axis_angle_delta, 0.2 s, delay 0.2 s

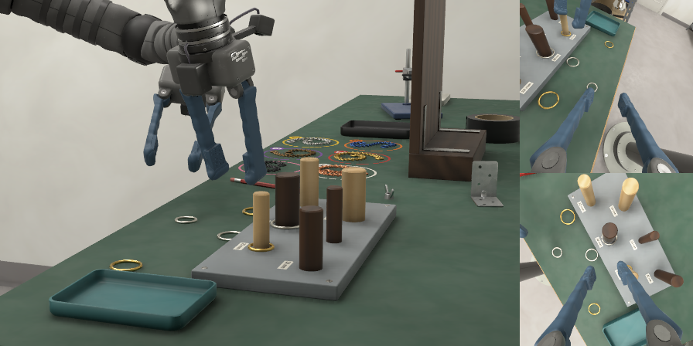R 548 -458 109, 21 20 -96, 77 -64 3, 44. L 457 -249 84, -20 -73 -66, -98 15 13, 50. Camera 532 -1522 332, 4 98 -21, 100 -4 0

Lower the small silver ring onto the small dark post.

right position: -6.8 10.3 -5.3; rotation: -0.46 0.35 0.81 20.5
left position: 0.4 -2.0 -3.1; rotation: -0.03 0.00 -1.00 11.1
